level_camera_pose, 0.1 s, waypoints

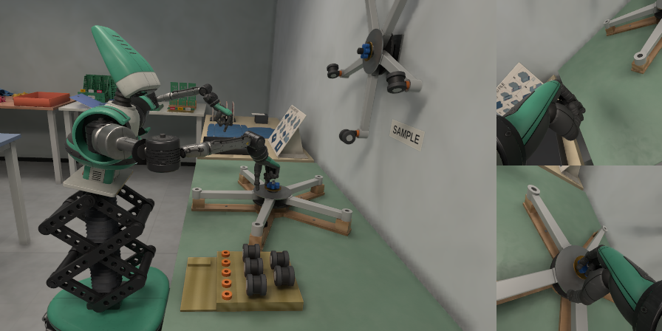R 85 475 1229, 0 100 0, 60 0 80, 32, tips 15 10 124, 17 71 125, 6 44 74, -10 40 66, -21 40 59. L -101 383 1750, 0 100 0, -100 0 3, 0, tips 21 -44 80, 18 -48 125, 6 -44 74, -10 -40 66, -22 -39 60. Base. Camera 590, 2 31 95, 100 -6 0
R521619557500600500560500580032t500500500i500500500m500500500r500500500l500500500 L475596688500600500400500503000t500500500i500500500m500500500r500500500l500500500 B500500500

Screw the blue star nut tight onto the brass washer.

R525619560500600500560500580039i499515501m500500499 Lt499499500m501500500l500500501
